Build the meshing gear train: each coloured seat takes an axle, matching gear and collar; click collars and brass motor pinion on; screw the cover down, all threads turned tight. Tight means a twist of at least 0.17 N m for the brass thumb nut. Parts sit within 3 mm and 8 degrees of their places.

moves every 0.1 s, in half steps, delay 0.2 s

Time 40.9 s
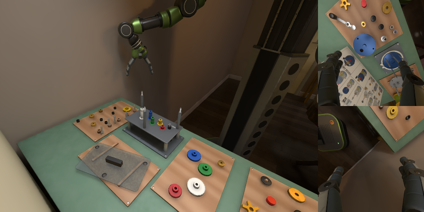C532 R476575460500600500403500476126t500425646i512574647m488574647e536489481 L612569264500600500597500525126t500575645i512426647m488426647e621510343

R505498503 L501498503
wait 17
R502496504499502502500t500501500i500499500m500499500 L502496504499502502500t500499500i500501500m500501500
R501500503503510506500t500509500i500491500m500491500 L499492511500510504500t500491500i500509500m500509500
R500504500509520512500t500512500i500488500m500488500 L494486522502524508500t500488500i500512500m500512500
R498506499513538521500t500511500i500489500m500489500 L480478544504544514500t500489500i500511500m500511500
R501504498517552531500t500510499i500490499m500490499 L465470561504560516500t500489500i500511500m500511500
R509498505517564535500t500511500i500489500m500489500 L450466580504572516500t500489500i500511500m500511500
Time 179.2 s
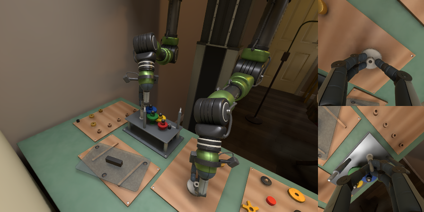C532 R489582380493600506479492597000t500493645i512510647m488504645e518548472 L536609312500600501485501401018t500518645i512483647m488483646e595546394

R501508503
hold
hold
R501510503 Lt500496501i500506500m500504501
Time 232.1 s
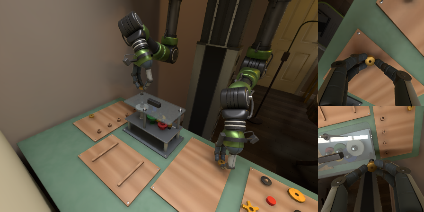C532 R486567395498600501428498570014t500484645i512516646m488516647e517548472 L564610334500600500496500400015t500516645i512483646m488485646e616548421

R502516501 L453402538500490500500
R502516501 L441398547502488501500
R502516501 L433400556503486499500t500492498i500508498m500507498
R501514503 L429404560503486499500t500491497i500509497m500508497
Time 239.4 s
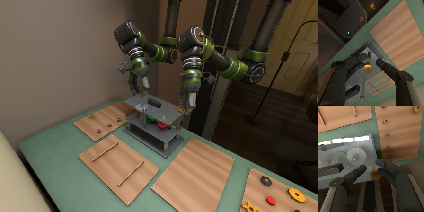C532 R484573390500600500429500571023t500482645i512519647m488524648e516548470 L529573365500600500511500401022t500520645i512483646m488479647e604549408

R547500543t500497501m500487497 L441498466t500494499m500498501
R524502546m500486496 L468500452t500490498m500497501
R487500543i500488497m500486496 L507500460t500495499
R453500522t500499500i500488497m500495499 L538500478t500499500m500498500
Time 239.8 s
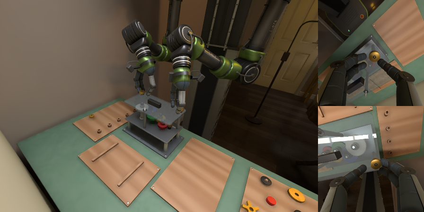C532 R490573396499600500429499571028t500481646i512528648m488524648e520549476 L520573364500600500511500401023t500522646i512482646m488483646e597548406

R439500490i500495499m500502501 L555500492
R448500461i500500501m500504502 L562502505i500509498
R464500438i500502501m500504501 L559502518t500501500i500512497
R478502441t500511498 L549502523i500510498m500506499
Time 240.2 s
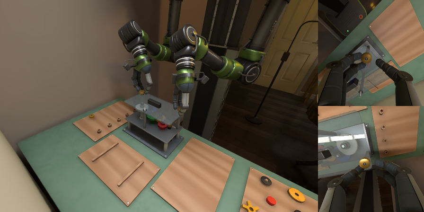C532 R484573398500600499429501570029t500470647i512517646m488517646e519549475 L526573362499600500511500401027t500520645i512475648m488475647e599548406

Rt500509498 L533502519i500502500m500510498
Rt500505499 Li500499501m500509499
Lm500506499
Rt500501500 Li500498500m500501500
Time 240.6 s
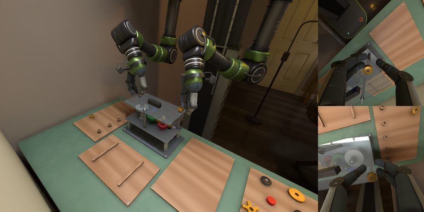C532 R481574390500600500429500571019t500482645i512518647m488519647e515548469 L532574364500600500511500401021t500520645i512483646m488482646e606549409

Rt500498501 Lm500498500
Rt500497501 Li500499500
hold
R512500502t500497500 L492500509
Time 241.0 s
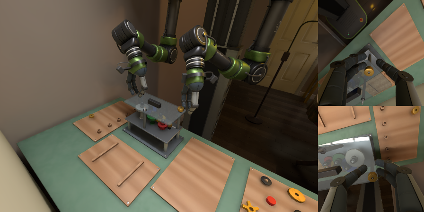C532 R481574390500600500430500571019t500482645i512518647m488519647e515548469 L532574364500600500511500401022t500520645i512481646m488482646e606549409

R535500506 L479500525
R551500515 L458498529
R554500526 L440498521
R551500536m500493498 L435498493
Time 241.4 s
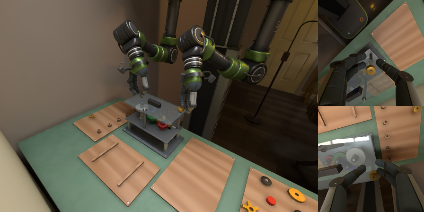C532 R483574391499600500430500571023t500480645i512518647m488522647e516548470 L530574366500600500511500401022t500520645i512481647m488482646e606549409

R546500540m500488498 L439498463t500494499
R525502544t500503499i500491498m500491497 L461498452t500488498
R485502542t500510497i500480495m500487496 L493498464t500485496i500506499m500505499
R448500523t500517494i500476493m500488496 L521500480t500477492i500517495m500513496
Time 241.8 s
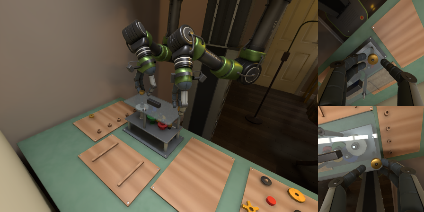C532 R491574397499600500429499571028t500480645i512528649m488521647e521549478 L522574363501600500513500401033t500530647i512478647m488482646e595548405

R432500491t500514494m500490497 L541500493t500472487i500527490m500518493
R449500457t500491503i500506502m500503502 L555502497t500484492i500526491m500512495
R471496421t500486505 L560502500t500511505i500508498m500488504
R498496416t500478508 L553506512t500517508i500506498m500483505
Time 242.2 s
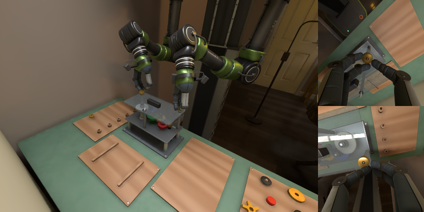C532 R485574401501600501429500570000t500493640i512507643m488511644e521549478 L524573362499600500512500401005t500507639i512476648m488494642e597548406

R536504449t500473510 L536508537t500520510i500507498m500480506
R558498496t500485504 L513508549t500511505m500478507
R563498531 L488506546t500501500i500510497m500475507
R558500547 L469506517t500496498m500472508
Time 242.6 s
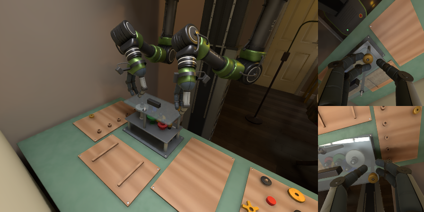C532 R482574389501600500430500571020t500482645i512519647m488520647e515548470 L524573363497600499512500401020t500523647i512478647m488495641e602548408

R551502548t500497501i500495498m500487497 L452502470i500499500m500495501
R520504541t500502500i500489498m500486497 L464502450t500490498i500497501m500506499
R477504535t500505499i500483496m500495498 L499502453t500491498m500510498
R446502518t500506499i500486497m500499500 L531502474t500498500i500499501m500509499
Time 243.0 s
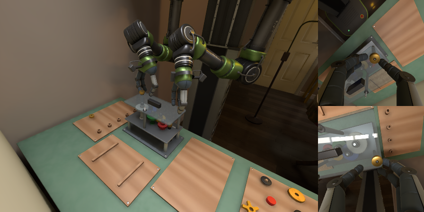C532 R492573397499600499429500571032t500474647i512528648m488519647e521549478 L521573364500600500511500401027t500522646i512482646m488473648e596548406

R436502491t500506499m500502501 L552500490m500505499
R453502462t500505499i500501500m500502501 L562502501i500510498
R478502434t500508498 L564502505t500501500i500514497m500500499
R503502439t500513497i500504501 L546504520i500513497m500505499
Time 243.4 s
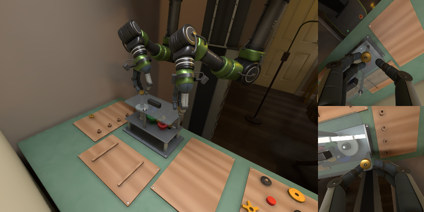C532 R484573399501600499429501570028t500472647i512515645m488518647e520549477 L524573361500600501512501401026t500519645i512471649m488481647e597548406

R527502469t500509498 L513502542i500504499m500512498
R542500503t500504499 L477502549i500499500m500513497
R547498527t500501500m500496499 L449500537i500497501m500509498
R550500538t500497501m500491498 L441498503
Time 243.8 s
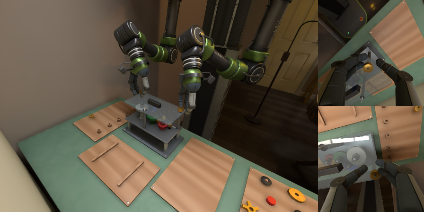C532 R484574391499600500429500571022t500485644i512521647m488527648e516548471 L528574366500600500511500401020t500520645i512483646m488481646e604549408

R548500541t500495501i500495499m500487497 L441498466m500499501
R522502542i500490498m500485496 L461498452t500488498m500497501
R482502540i500484497m500484496 L487498458t500486497m500496501
R445502519i500483496m500497500 L510498471t500487497i500518496m500497501
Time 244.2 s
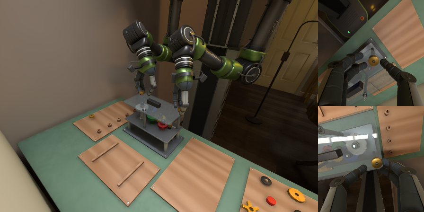C532 R491573396499600500429499571028t500482645i512531649m488523647e520549476 L524574365502600500513500401035t500529647i512469649m488484646e598548406

R428502489m500503501 L528498484t500490497i500525495
R444502457i500500499 L542498494t500492497i500531493
R474500430i500504501 L553500500t500498499i500534491
R502502436t500511498 L542500515t500504501i500533490m500505499
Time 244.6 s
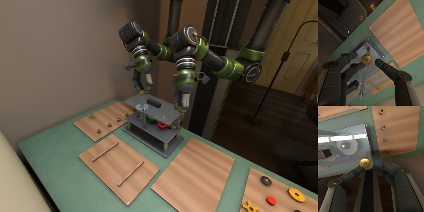C532 R485573399501600500429501570026t500473646i512514645m488517646e520549477 L525573362500600501511501401028t500516644i512462650m488479647e598548406

R530502469t500508499i500503501 L513502537t500505502i500518494m500509498
R542500503t500504500 L478502547i500495502m500511497
R549500528 L448500535t500502501i500488505m500508498
R551500540t500499500m500491498 L439498502
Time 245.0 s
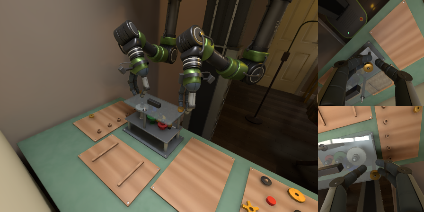C532 R483574390500600500429500571023t500482645i512520647m488524648e516548470 L529574365500600501511501401015t500518645i512494641m488480647e604549408

R550502542t500498500i500495499m500487497 L441498466i500494503m500499501
R523502541t500497500i500490498m500485497 L461498452t500489497i500497501m500497501
R484500539i500484497m500484497 L490498462t500486497
R448500523i500483496m500496499 L514500483t500485496
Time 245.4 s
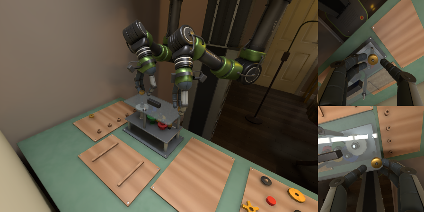C532 R491574397499600500429499571027t500481645i512529649m488520647e521549478 L522573363501600500513500401032t500529648i512479647m488483646e596548405

R432500494i500488497m500502501 L527500502t500486496i500508498
R445500464i500499500m500504501 L529502514t500493498i500512498
R465500441t500504500i500504501 L520502518t500502501i500513498
R482502443t500511498i500505501m500502500 L508500514t500505502i500511498
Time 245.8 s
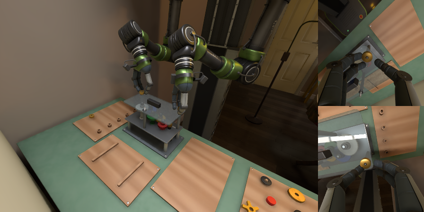C532 R483573398501600499429501570028t500470647i512514645m488517646e519549475 L524573362500600500512500401019t500515644i512476647m488481647e598548406

Rt500509499 L501500510i500508498
hold
R504500498 Lt500502500
hold
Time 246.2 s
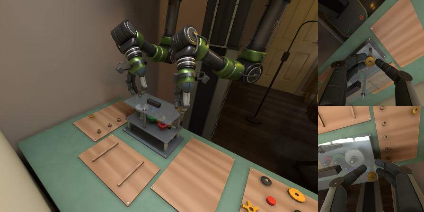C532 R481574390500600500429500571019t500483645i512518646m488519646e515548469 L525574364500600500511500401020t500519645i512483646m488481647e600548407

Rt500499500 Li500503499
Li500502499
Rt500497500 Li500501499
R512500502 Li500500499
R534500505t500497501
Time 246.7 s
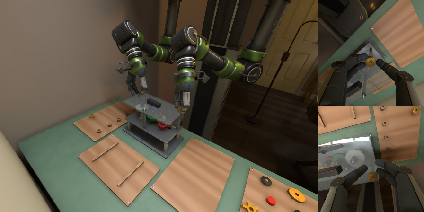C532 R481574390500600500430500571018t500483645i512518646m488519646e515548469 L525574364500600500511500401021t500520645i512484646m488481647e600548407

R549500514t500497501
R554500526t500497501 Lt500500501i500499500
R553500537t500497501m500493499 L507498495
R549500539m500488498 L517500482i500499501
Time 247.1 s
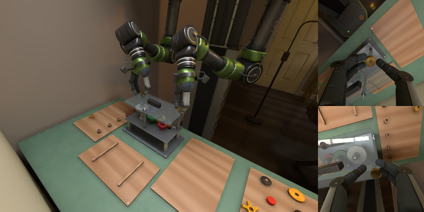C532 R486574392499600500429500571026t500480645i512518646m488528648e518548473 L525574364500600500511500401021t500520645i512483646m488481647e600548407

R526502543m500488497 L531500478
R489502540i500490498m500488497 L546500487t500501500
R454502520t500500499i500489498m500496499 L539500508
R437502489t500501499i500495499m500502500 L511502536m500510498
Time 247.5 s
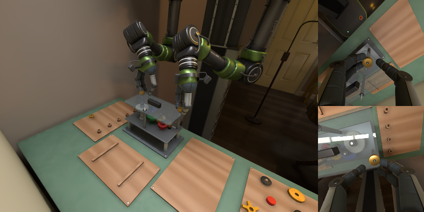C532 R490573399500600499429500571024t500478646i512522647m488517646e521549479 L528573362499600500511500401026t500520646i512481647m488473648e602548407

R450502458t500501500i500499500m500504501 L473502547m500511498
R474500432t500503500i500502500 L441500535t500499500m500505499
R500502440t500508499 L431500500i500499500m500501500
R524502470t500505499 L436498463t500497499m500498500
